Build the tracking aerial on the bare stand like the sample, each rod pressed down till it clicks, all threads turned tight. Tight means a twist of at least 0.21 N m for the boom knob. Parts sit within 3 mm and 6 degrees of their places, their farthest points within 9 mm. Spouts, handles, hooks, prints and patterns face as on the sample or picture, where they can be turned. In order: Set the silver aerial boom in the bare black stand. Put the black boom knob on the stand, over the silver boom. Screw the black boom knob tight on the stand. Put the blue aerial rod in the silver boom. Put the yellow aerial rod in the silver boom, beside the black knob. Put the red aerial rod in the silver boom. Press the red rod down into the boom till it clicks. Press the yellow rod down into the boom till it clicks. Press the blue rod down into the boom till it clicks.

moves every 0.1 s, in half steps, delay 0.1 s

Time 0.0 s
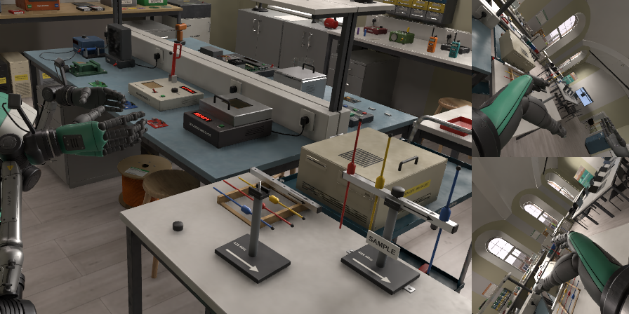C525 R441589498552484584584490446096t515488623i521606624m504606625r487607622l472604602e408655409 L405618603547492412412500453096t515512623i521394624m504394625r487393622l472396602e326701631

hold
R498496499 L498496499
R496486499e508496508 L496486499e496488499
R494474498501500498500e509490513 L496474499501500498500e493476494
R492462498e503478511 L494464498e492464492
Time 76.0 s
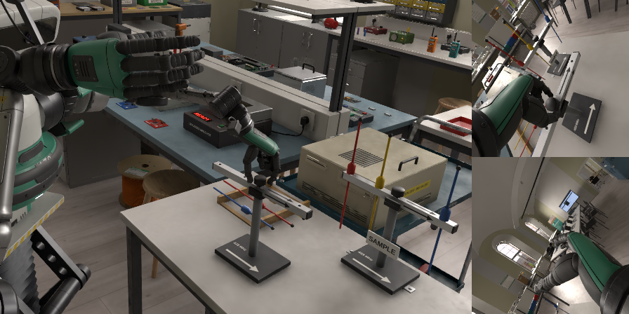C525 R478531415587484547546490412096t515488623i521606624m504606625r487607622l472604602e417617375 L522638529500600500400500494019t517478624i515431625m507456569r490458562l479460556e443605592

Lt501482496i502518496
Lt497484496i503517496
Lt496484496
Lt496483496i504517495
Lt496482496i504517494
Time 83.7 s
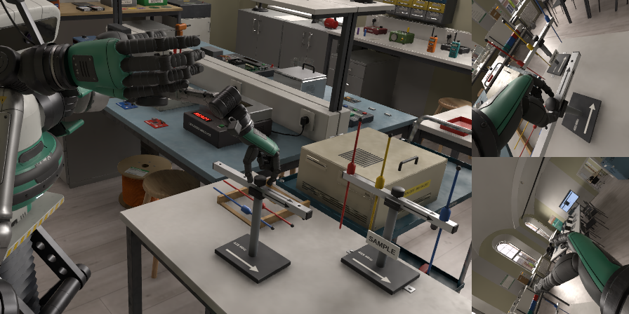C525 R478531415587484547546490412096t515488623i521606624m504606625r487607622l472604602e417617375 L522638529500600500400500494020t516478624i516430625m507456569r490458562l479460556e443605592

Lt502484497i501516497
Lt500483496i502518496
Lt497484497
Lt496484496i503517495
Lt496483496i505517495
L499500502t496482496
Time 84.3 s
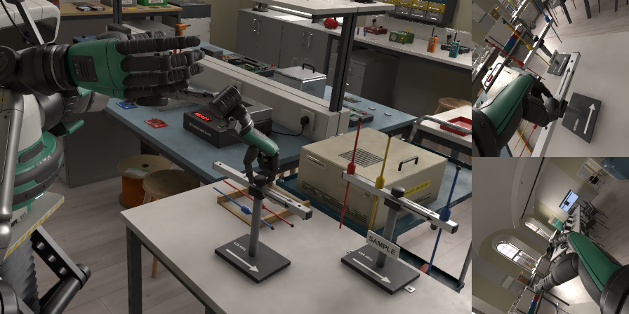C525 R478531415587484547546490412096t515488623i521606624m504606625r487607622l472604602e417617375 L522638528500600500400500494014t515475624i516434625m507456569r490458562l479460556e443605592

Lt495481496i505518494
Lt494480496i504519494
Lt494479496i503520494
Lt495479496i499519495
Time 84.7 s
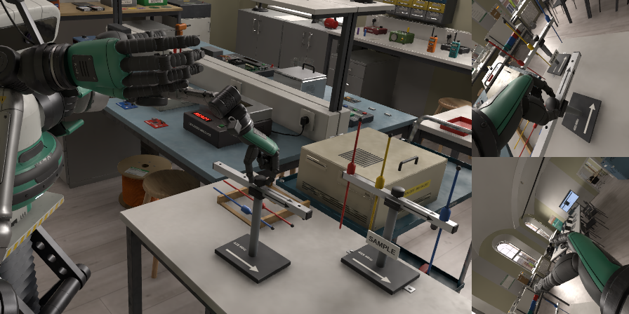C525 R478531415587484547546490412096t515488623i521606624m504606625r487607622l472604602e417617375 L522638528500600500400500494011t512473625i525438625m507456569r490458562l479460556e443605592

hold
Lt498489498i499507498
Lt493500500i505494502
Lt489506500i508487503
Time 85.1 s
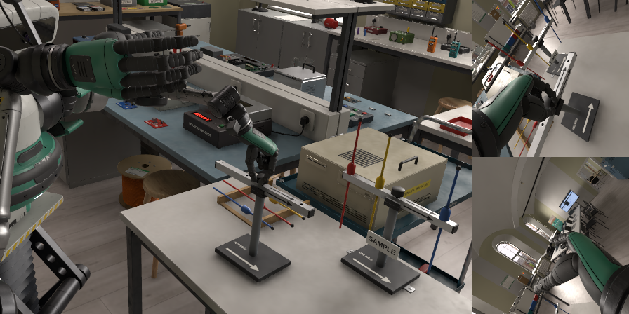C525 R477531415587484548546490412096t515488623i521606624m504606625r487607622l472604602e417617375 L522637528500600500400500494000t507465624i526450622m507456569r490458562l479460556e443605592

Lt491506499i506487502
Lt500506499i498489501
Lt511508499i489491500
Lt516508500i485493500
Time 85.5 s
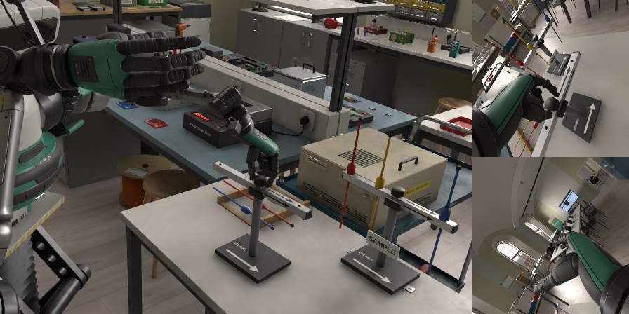C525 R478531415587484548546490412096t515488623i521606624m504606625r487607622l472604602e417617375 L523638529500600500400500494013t500473624i530435625m507456569r490458562l479460556e443605592

Lt499499500i501501500
Lt501499501i499499501m500500503r500501501
Lt506500500i495497500m500500505r500502504l500501503
Lt509502500i492496500
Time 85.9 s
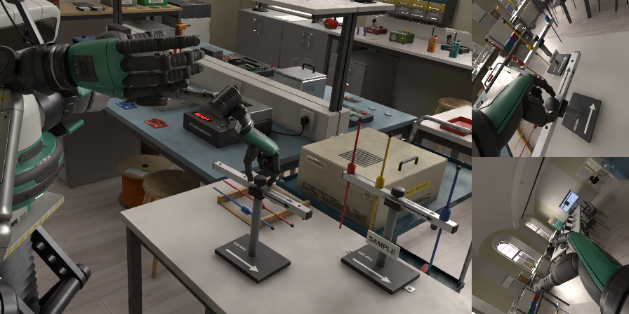C525 R478531415587484547546490412096t515488623i521606624m504606625r487607622l472604602e417617375 L522638529500600500400500494018t507476625i523431626m507456571r490459563l479460557e443605592

Lr500500502
Lt501494500i497503500r500500501
Li498504500
Lt500494500i499505500
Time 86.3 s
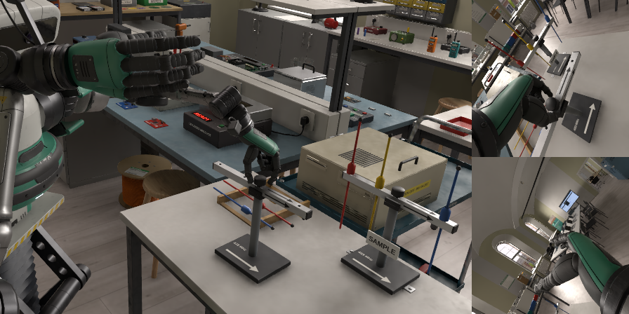C525 R478531415587484547546490412096t515488623i521606624m504606625r487607622l472604602e417617375 L522638529500600500400500494018t515476625i515430626m507456574r490460566l479461559e443605592

Lt501500500i500505500
Lt501497499i500502500
Lt501488497i501510498m500500499r500500499l500500499
Lt502477493i503518494m500500497r500500497l500500497
Lt503471490i504524491
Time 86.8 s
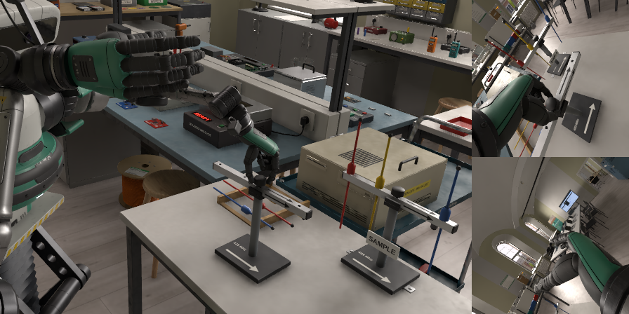C525 R478531415587484547546490412096t515488623i521606624m504606625r487607622l472604602e417617375 L522638529500600500400500494015t515475625i515433626m507456573r490460565l479461559e443605592

Lm500500497r500500497l501500497
Lm500500497r500500497
Lm500500497l501499498
Lm500500497r500500497l500500498
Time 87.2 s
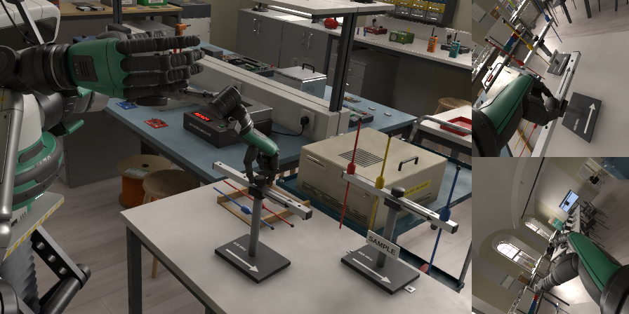C525 R478531415587484548546490412096t515488623i521606624m504606625r487607622l472604602e417617375 L522638529500600500400500494014t515473624i516434625m507456569r491460561l479460555e443605592

hold
Lm500500497r499500497l500500498
hold
L502500501500504500500t503473491m500500497r500499498l500499498
L502500501500510500500
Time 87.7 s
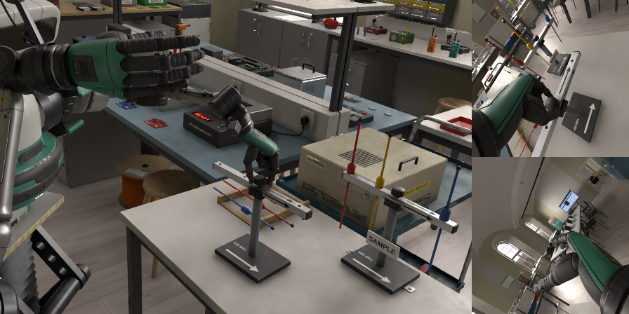C525 R478531415587484547546490412096t515488623i521606624m504606625r487607622l472604602e417617375 L522638529500600500400500494014t515473624i516434625m507456565r490460558l479460552e443605592

L500500500500516500500
L501502498498518499500m500499499r499498499l500499499
L501502498498520499500
L501504498500520500500
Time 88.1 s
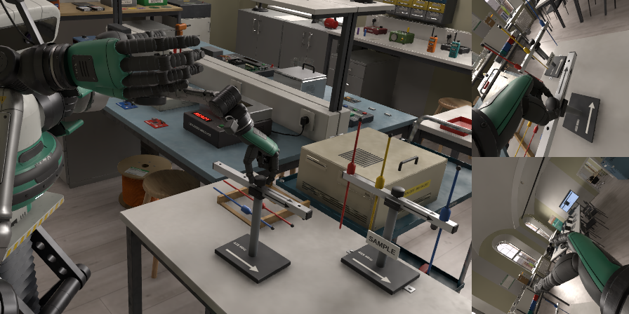C525 R478531415587484548546490412096t515488623i521606624m504606625r487607622l472604602e417617375 L522638529500600500400500506014t517474625i515434625m507455563r490458556l478459551e441605594

L501504498500520500500
L501504498500520500500t498473491r500499500
L501504498500520500500
L501502498500520500500
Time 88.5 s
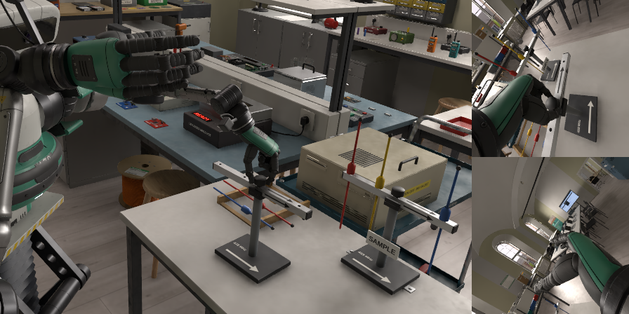C525 R478531415587484548546490412096t515488623i521606624m504606625r487607622l472604602e417617375 L522638529500600500402500520014t519473625i515434625m507455563r490457556l478458551e440605595

L501502496500518500500
L501504496500512500500t495473491i504524491
L501504496498508501500
L501504496498508501500
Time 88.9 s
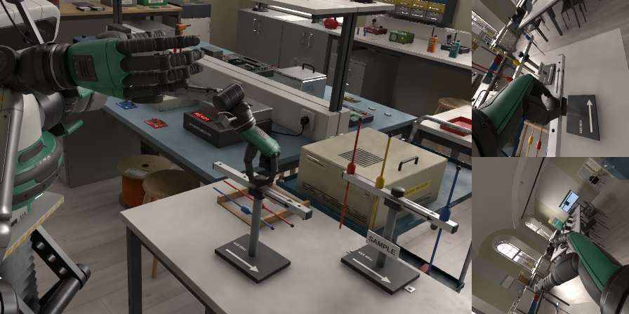C525 R478531415587484548546490412096t515488623i521606624m504606625r487607622l472604602e417617375 L522638529501600500404500529014t520473625i515434625m507455563r490457556l478458551e439604596

L501502496500508500500t493473490
L501502496500508500500
L501504496500510500500
L501504496500508500500
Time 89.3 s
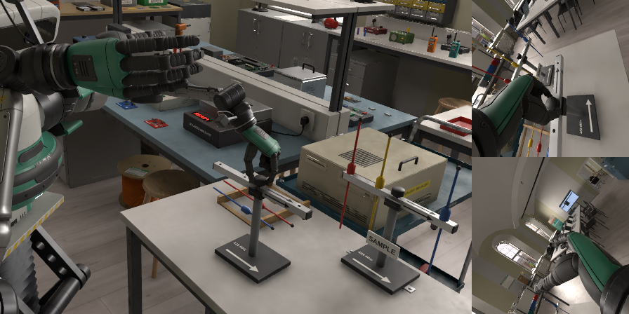C525 R478531415587484548546490412096t515488623i521606624m504606625r487607622l472604602e417617375 L522638529500600500406500533014t520473625i515434625m507455563r490457556l478458551e439604596

L501502498500508500500t492473491
L501502496500508500500
L501504496500508500500
L501502496500508500500
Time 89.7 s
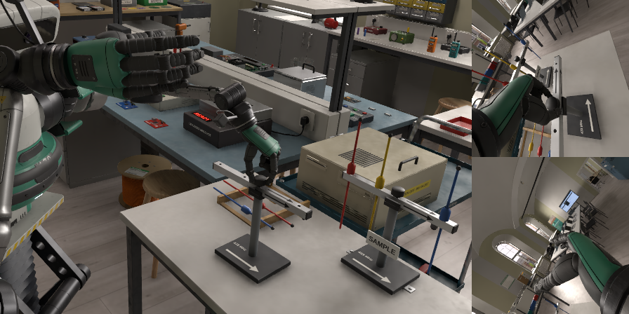C525 R478531415587484547546490412096t515488623i521606624m504606625r487607622l472604602e417617375 L522638529500600500407500538014t519474625i515434625m507455563r490457556l478458551e439604596

L501502498500508500500t491473490
hold
hold
Lt495479493i504520493
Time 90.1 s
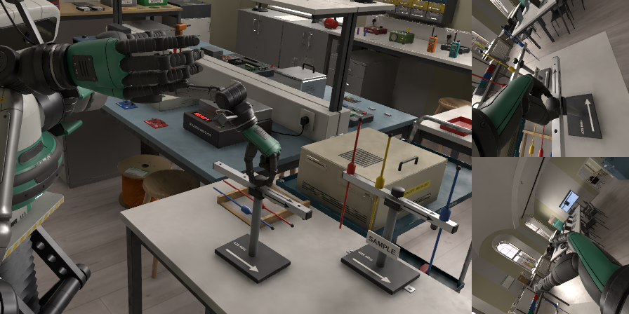C525 R478531415587484547546490412096t515488623i521606624m504606625r487607622l472604602e417617375 L522638529500600500409500540014t519473625i515434625m507455563r490457556l478458551e439604596

L501500498t497492498i502508498
L501498498t500501500i500499500
Li500499500
L501496498t499501500i500498500
L500492500t499501500i500498500
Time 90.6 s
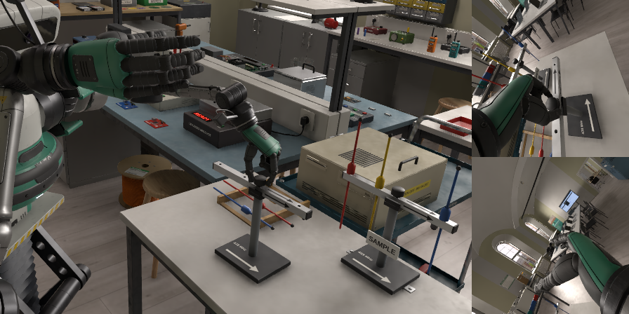C525 R478531415587484547546490412096t515488623i521606624m504606625r487607622l472604602e417617375 L522638529500600500409500541018t519476625i515432625m507455563r490457556l478458551e439604596

L500476500t499505500i500495500m500500501r500500501l500500501
L502460501t497510499i500490500m500501505r500502503l500501503
L500454500m500500506r500501503l501503504
L500458500t497505500m499500506r500502506l500501504
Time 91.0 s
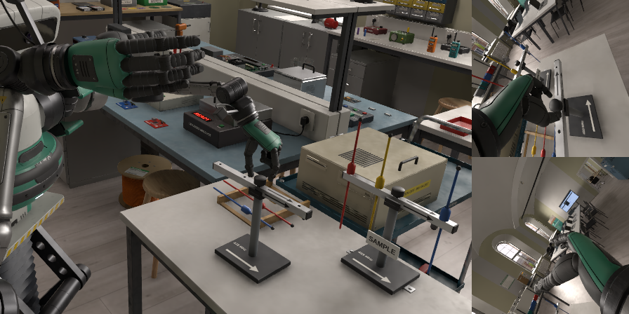C525 R478531415587484547546490412096t515488623i521606624m504606625r487607622l472604602e417617375 L523632529501600500409501541028t517483624i515424625m507456566r490458558l478459553e440603595

L500474500m499500505r500501504l500500502
Lt499500500m500501505r500500504l501500502
Lr500500502l501500502
L500500500r500500502
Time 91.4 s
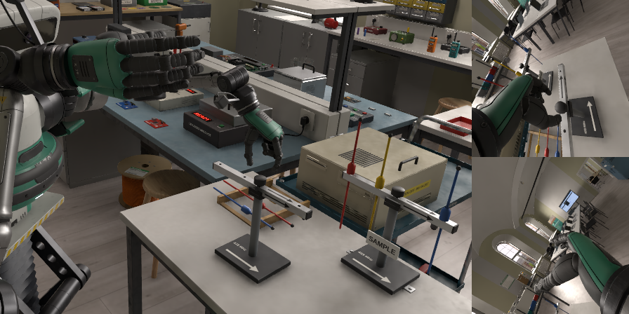C525 R478531415587484547546490412096t515488623i521606624m504606625r487607622l472604602e417617375 L523627529500600500409500541032t515486624i515421625m506456573r490459563l479461556e440602595

Ll500500502
Lt500503501i501496501m499500505r500500501
Lt499511501i503487501m499496522l500501501
Lt500519500i505479500m498475542r500500501
Lt500521498i506480498m500451542l501500501
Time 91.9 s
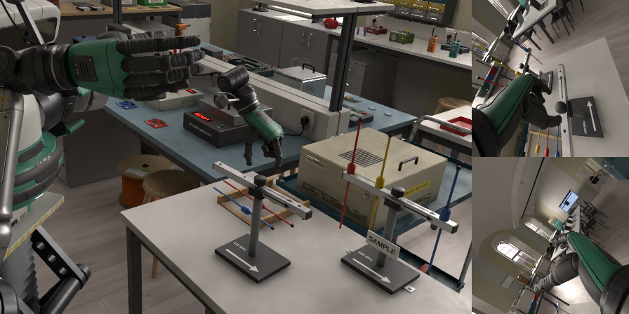C525 R478531415587484547546490412096t515488623i521606624m504606625r487607622l472604602e417617375 L523627529500600500409500541045t515493625i517412627m506455590r490459565l478461559e441602595

Lt500515498i506487498m500451527
Lt500508498m502465507
Lm501481500
hold
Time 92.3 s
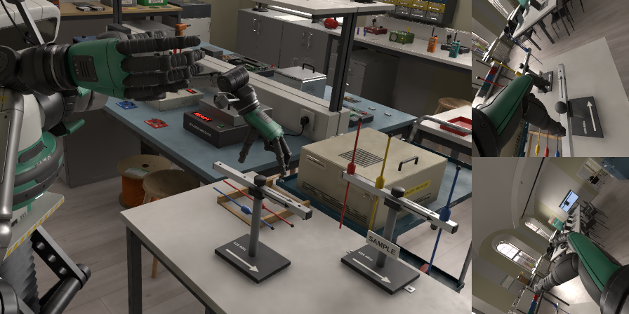C525 R478531415587484547546490412096t515488623i521606624m504606625r487607622l472604602e417617375 L523627529500600500409500541096t515511623i523394624m506401625r490459566l479461559e441602595

hold
hold
L501490517501508502500t500490501i500507501m500506500
L505486535503516503500t500485501i500512501m500512500
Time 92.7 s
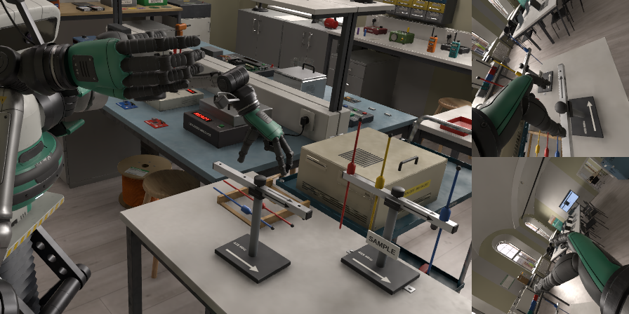C525 R478531415587484547546490412096t515488623i521606624m504606625r487607622l472604602e417617375 L522627529500600500409500542096t515512623i523395624m506394625r490459566l479461559e440602595

L507502548505524504500t500484501i500513500m500513500
L508524554507532504500t500486501i500511500m500513501
L508538554509534507500t500486500i500512500m500512500
L506542552509534507500t500488500i500513500m500512500
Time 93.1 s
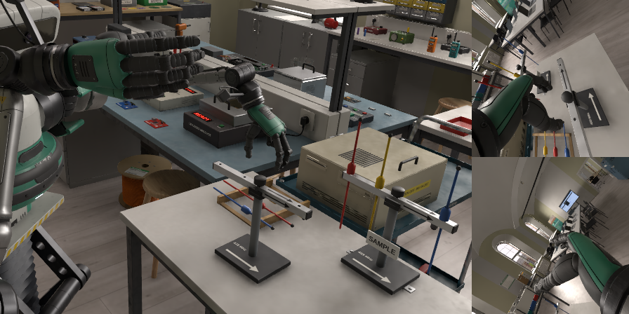C525 R478531415587484548546490412096t515488623i521606624m504606625r487607622l472604602e417617375 L524629540497600505419495559066t515492625i523411625m506411625r490459566l479461559e439602596

L505544549509536505500t500490500i500512500m500512500e498502501
L504544547509536505500t500498500i500505500m500506500
L502540544509536505500t500498500i500505500m500505500
L501540540509536505500t500501500i500501500m500501500
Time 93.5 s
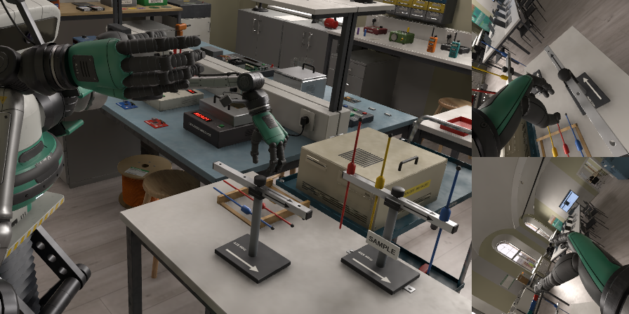C525 R478531415587484548546490412096t515488623i521606624m504606625r487607622l472604602e417617375 L525639550495599513438487577044t515482624i523424625m506423625r490459566l479461559e439603596

L502538538507536504500t500494499i500504499m500504499r500500499l500500499
L500536535509536507500t500499500i500501500m501502500r500501500l500500501
L497534532509536507500t500494500i500503500m500503500l499500500
L498532529509536505500t501487497i500507499m500506498r500500497l500500498
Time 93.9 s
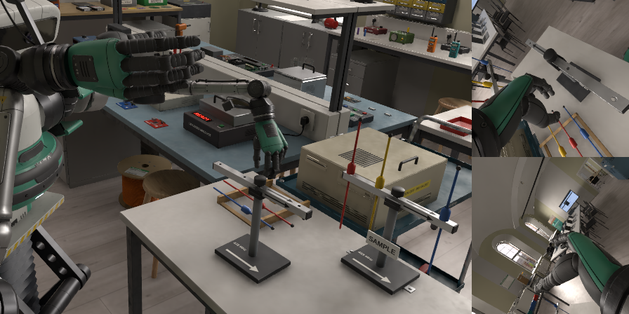C525 R478531415587484547546490412096t515488623i521606624m504606625r487607622l472604602e417617375 L525647559495598520461480590038t515479624i523427625m506427625r490460566l479461559e442605593

L496530528509536505500t500501500i500499500m500499500r500499500l501500500
L495528526509536505500m500498501r500500501l501500501
L495528524509534505500
L494526521509534507500
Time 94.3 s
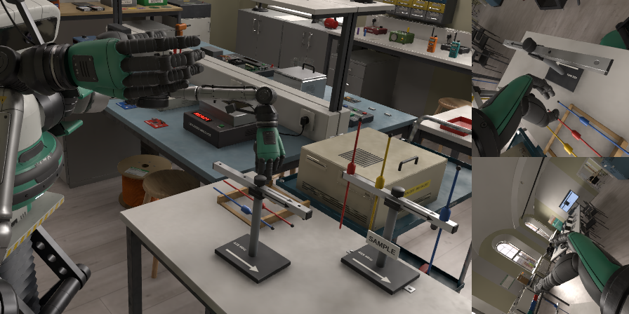C525 R478531415587484547546490412096t515488623i521606624m504606625r487607622l472604602e417617375 L524654565498596527487473595036t515478624i523427625m506427625r490460566l479461559e445607590

L492524521510536507500
L491524518509536505500
L491524518509536505500
L489526518509536505500
